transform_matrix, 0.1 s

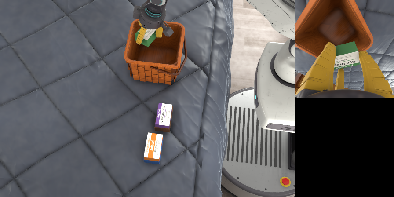R 580 -99 842, 22 -4 -97, 42 91 6, 68. Camera 400 736 1994, 10 -44 -89, -99 -16 -4
matrix: -0.880 0.421 0.220 0.580 0.423 0.905 -0.042 -0.099 -0.217 0.056 -0.975 0.842; gripper: 0.068

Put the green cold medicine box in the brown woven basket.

matrix: -0.869 0.446 0.213 0.580 0.446 0.893 -0.050 -0.115 -0.212 0.052 -0.976 0.842; gripper: 0.048
